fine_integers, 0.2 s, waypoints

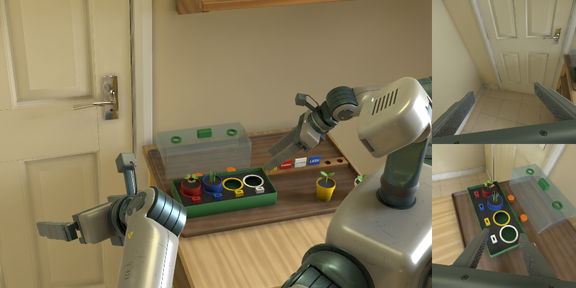R 530 -400 141, 58 25 -78, 40 -92 0, 65. L 483 344 442, 82 -18 -54, -25 -97 -6, 128. Base. Camera -250 1006 1248, 47 -69 -56, -81 -59 5
52955,-40044,14149,-27814,-5820,-9859,6454,48291,34419,44158,26631,-3840,14748,12800,0,0,0

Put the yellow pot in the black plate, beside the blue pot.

47479,-44553,14712,-27818,-5875,-9826,6454,48306,34510,44153,26636,-3835,14758,12800,22,43,6
